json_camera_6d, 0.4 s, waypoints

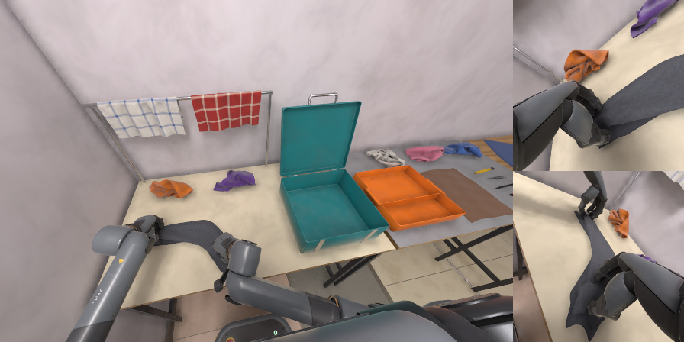R -112 308 621, -1 71 71, -68 -52 52, 40, tips 17 19 123, 26 75 124, 6 75 124, -15 75 121. L -392 249 678, 0 70 71, 19 70 -69, 40, tips 17 -18 124, 26 -75 125, 6 -75 125, -15 -75 121. Base. Head -10 45. Camera 683, 0 -71 -71
{"right": {"position": [-0.112, 0.308, 0.621], "rotation": [-0.736, 0.476, -0.481, -0.677, -0.524, 0.517], "gripper": 0.040, "thumb": [0.017, 0.019, 0.123], "index": [0.026, 0.075, 0.124], "middle": [0.006, 0.075, 0.124], "ring": [-0.015, 0.075, 0.121]}, "left": {"position": [-0.392, 0.249, 0.678], "rotation": [0.982, -0.135, 0.133, 0.190, 0.698, -0.690], "gripper": 0.040, "thumb": [0.017, -0.018, 0.124], "index": [0.026, -0.075, 0.125], "middle": [0.006, -0.075, 0.125], "ring": [-0.015, -0.075, 0.121]}, "base": [0.000, 0.000, 0.000], "head": [-0.174, 0.786]}

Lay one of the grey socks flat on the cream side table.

{"right": {"position": [-0.102, 0.279, 0.594], "rotation": [-0.736, 0.476, -0.481, -0.677, -0.524, 0.517], "gripper": 0.040, "thumb": [0.017, 0.019, 0.123], "index": [0.026, 0.075, 0.124], "middle": [0.006, 0.076, 0.124], "ring": [-0.015, 0.075, 0.121]}, "left": {"position": [-0.391, 0.221, 0.650], "rotation": [0.982, -0.135, 0.134, 0.190, 0.698, -0.690], "gripper": 0.039, "thumb": [0.016, -0.019, 0.124], "index": [0.026, -0.075, 0.125], "middle": [0.006, -0.075, 0.125], "ring": [-0.015, -0.076, 0.121]}, "base": [0.000, 0.000, 0.000], "head": [-0.173, 0.786]}
